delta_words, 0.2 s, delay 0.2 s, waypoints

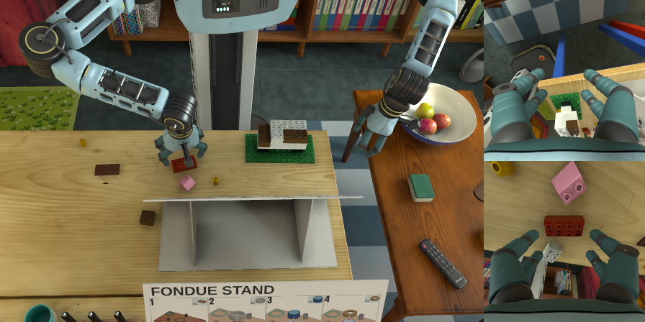R -124 951 669, -7 98 20, -95 0 -31, 73, tips 19 -45 131, 19 44 131, -19 44 131, -19 -44 131. L 351 920 696, -20 98 4, -20 0 -98, 55, tips 18 35 131, 19 -36 131, -19 -36 131, -19 35 131. Base. Camera 1001, 3 83 56, 100 -4 0

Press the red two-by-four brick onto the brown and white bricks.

R right 1 down 20 tipaway 0 close 1t500500500i500500500m500500500r500500500 L right 0 ccw 1 open 1t500500500i500500500r500500500 B500500500
